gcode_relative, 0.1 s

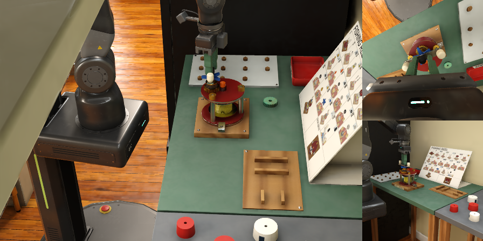R 392 66 173, 1 1 -100, 14 99 1, 25. Base. Camera 729 -1367 1041, -24 78 -58, 96 26 -4

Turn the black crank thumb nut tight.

G91 G1 X0.3 Y0.3 Z0.4 A0.1 B0.0 C12.5 S25.1
